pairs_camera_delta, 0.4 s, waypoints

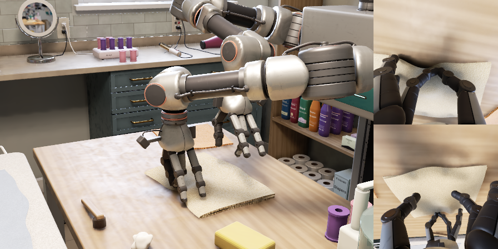R 105 52 1170, -10 97 23, 51 25 -83, 64, tips 0 -42 145, 23 102 129, 0 40 147, -23 102 129. L -28 135 1109, 0 96 30, -51 -25 82, 0, tips 0 11 144, 23 -80 144, 0 0 146, -23 -85 142. Base. Camera 506, 1 -95 -32

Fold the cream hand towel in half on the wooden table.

R: position x=+0 y=+0 z=+0 grip=-1 thumb thumb_x=+0 thumb_y=-1 thumb_z=+0 index index_x=+0 index_y=+0 index_z=+0 middle middle_x=+0 middle_y=+0 middle_z=+0 ring ring_x=+0 ring_y=+0 ring_z=+0 | L: position x=+11 y=-13 z=-17 grip=+40 thumb thumb_x=+0 thumb_y=+18 thumb_z=+2 index index_x=+0 index_y=-22 index_z=-15 middle middle_x=+0 middle_y=-28 middle_z=+1 ring ring_x=+0 ring_y=-17 ring_z=-13 | base forward=+0 left=+0 turn_left=+0.0
